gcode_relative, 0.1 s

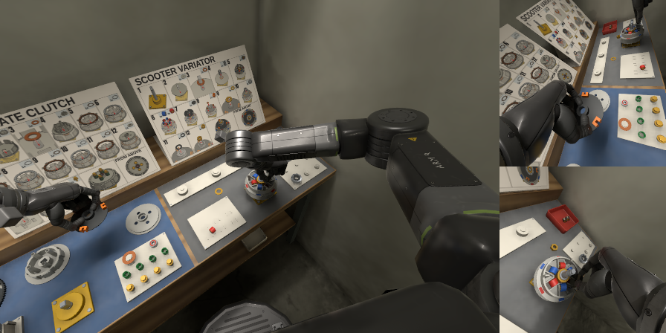R 459 -184 112, -9 -6 -99, 50 -86 1, 1, tips 15 36 124, 16 60 125, 7 44 66, -10 41 58, -21 40 53. L 423 300 157, -13 -18 -97, -82 57 0, 11, tips 18 -29 107, 17 -65 108, 6 -46 62, -10 -43 56, -22 -42 51. Base. Head -15 50. Camera 67 -18 665, 62 -17 -77, -26 -97 0

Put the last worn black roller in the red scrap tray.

T1 G91 G1 X9.0 Y-5.2 Z11.6 A-0.1 B-0.6 C1.7 S0.2
T2 G91 G1 X0.0 Y0.0 Z0.0 A0.0 B0.0 C0.0 S0.0
